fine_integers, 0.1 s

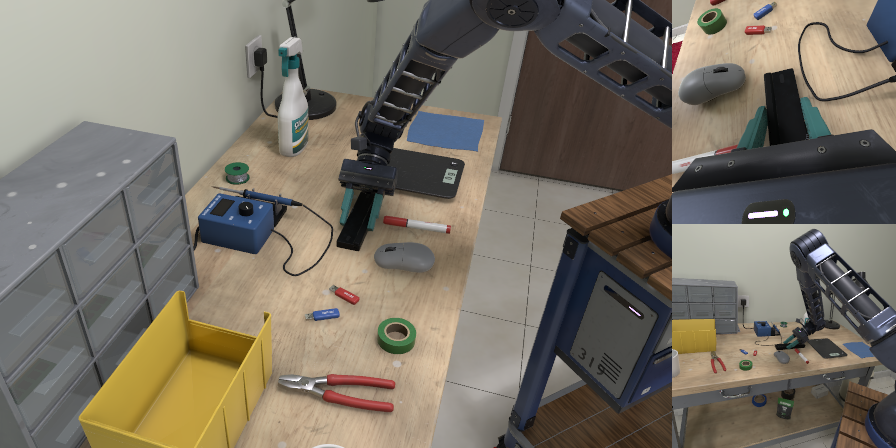R 683 -452 18, 55 57 -61, 72 -70 0, 46. Camera 1182 390 737, -38 -71 -60, -89 46 2
68314,-45203,1796,-23415,-9916,-11589,4609

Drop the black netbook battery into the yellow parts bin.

68438,-45105,2270,-23427,-9905,-11584,3624
